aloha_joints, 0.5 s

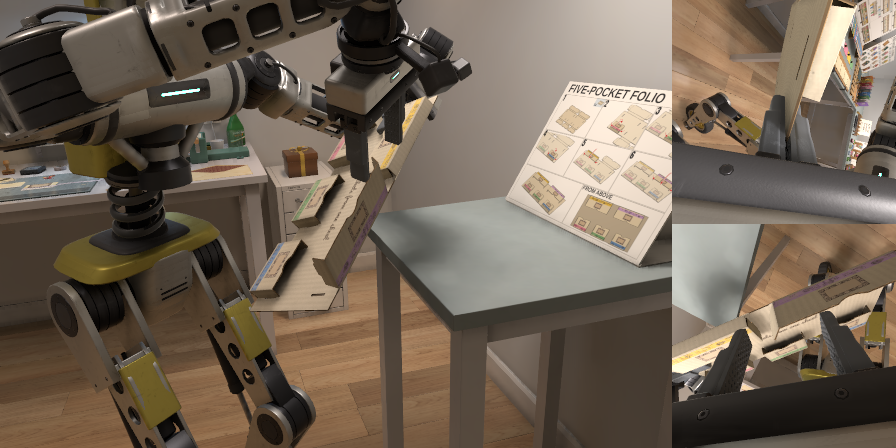R joints 99 19 -80 66 120 -96 53, 484 -27 1063, -25 40 -88, -7 -91 -40, 64. L joints 32 56 -7 116 -63 85 26, 373 182 1049, 5 -85 -53, -36 -51 78, 1. Torso joints 371. Camera 817 -555 1191, -57 75 -33, 81 59 -6
[0.552, 0.981, -0.124, 2.031, -1.104, 1.491, 0.462, 0.01, 1.720, 0.335, -1.393, 1.147, 2.087, -1.677, 0.931, 0.58, 0.371]

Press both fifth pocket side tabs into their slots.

[0.538, 0.959, -0.099, 2.031, -1.114, 1.506, 0.305, 0.00, 1.716, 0.257, -1.430, 1.085, 2.009, -1.748, 0.763, 0.58, 0.372]
